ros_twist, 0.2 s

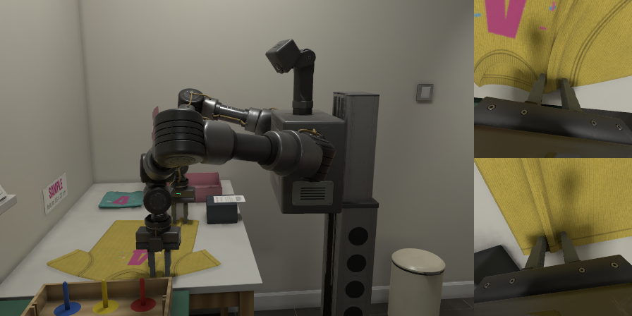R 461 -106 14, 0 0 -100, 100 -1 0, 28. L 467 273 14, 1 0 -100, -100 2 -1, 28. Base. Camera 271 1254 534, -1 -98 -21, -100 1 0

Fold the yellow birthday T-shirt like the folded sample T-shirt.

right_twist: {linear: {x: -0.004, y: -0.001, z: 0.000}, angular: {x: 0.00, y: 0.00, z: 0.00}}
right_gripper: {position: 0.025}
left_twist: {linear: {x: -0.004, y: -0.001, z: 0.000}, angular: {x: -0.01, y: 0.00, z: 0.04}}
left_gripper: {position: 0.026}
cmd_vel: {linear: {x: 0.000, y: 0.000}, angular: {z: 0.00}}
